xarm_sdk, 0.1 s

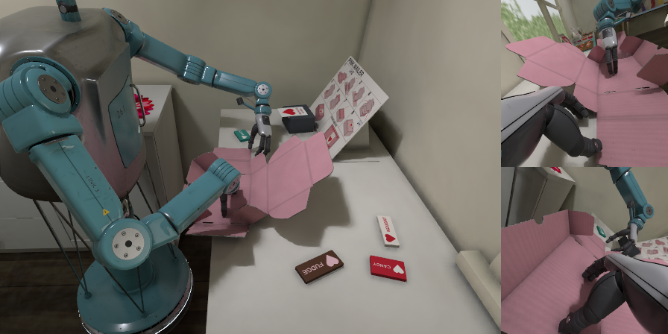R 408 -67 766, 1 2 -100, 21 98 2, 84, tips 17 -6 124, 21 91 126, 4 95 125. L 509 186 781, -34 -17 -93, -40 92 -2, 48, tips 15 -14 124, 19 -73 125, 4 -80 125. Base. Camera 418 -768 1446, 6 79 -61, 100 -6 2
right.set_servo_cartesian([408.1, -67.3, 766.1, 179.0, 0.1, 167.6])
right.set_gripper_position(744)
right.move_thumb(17.0, -6.0, 124.2)
right.move_index(21.2, 91.2, 125.8)
right.move_middle(3.8, 94.9, 124.7)
left.set_servo_cartesian([509.3, 185.5, 781.0, -178.5, -22.1, -157.2])
left.set_gripper_position(427)
left.move_thumb(15.2, -13.6, 124.2)
left.move_index(18.7, -73.4, 125.0)
left.move_middle(4.0, -80.3, 125.2)
base.move(0.0, 0.0, 0.0)

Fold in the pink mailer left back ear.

right.set_servo_cartesian([407.0, -68.1, 757.4, 179.9, 0.1, 167.6])
right.set_gripper_position(729)
right.move_thumb(15.4, -1.6, 124.9)
right.move_index(21.0, 95.8, 125.3)
right.move_middle(3.9, 95.3, 125.0)
left.set_servo_cartesian([474.9, 171.6, 786.6, -170.5, -14.8, -163.7])
left.set_gripper_position(488)
left.move_thumb(15.3, -13.2, 124.4)
left.move_index(21.7, -87.4, 125.0)
left.move_middle(4.0, -80.5, 125.2)
base.move(0.1, 0.2, 0.0)
